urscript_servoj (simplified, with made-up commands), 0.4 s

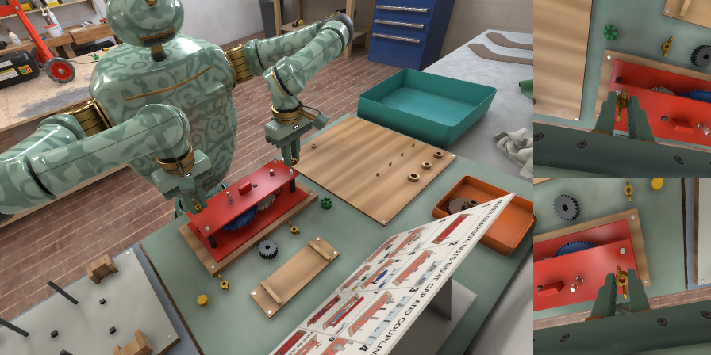R joints 116 39 -90 123 -114 111 49, 416 -130 142, 1 0 -100, -2 -100 0, 17. L joints 122 36 -99 115 -108 104 44, 453 130 142, 1 0 -100, 0 -100 0, 17. Torso joints 229. Base. Camera 878 -236 585, -63 41 -66, 63 77 -12
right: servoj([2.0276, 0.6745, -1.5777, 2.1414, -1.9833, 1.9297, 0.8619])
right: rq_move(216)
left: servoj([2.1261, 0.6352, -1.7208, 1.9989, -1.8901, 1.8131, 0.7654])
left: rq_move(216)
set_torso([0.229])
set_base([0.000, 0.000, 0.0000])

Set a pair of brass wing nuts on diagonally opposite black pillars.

right: servoj([2.0201, 0.7153, -1.5350, 2.2968, -1.9533, 1.9453, 0.9589])
right: rq_move(255)
left: servoj([2.1273, 0.6540, -1.7163, 2.0362, -1.8860, 1.8177, 0.7824])
left: rq_move(255)
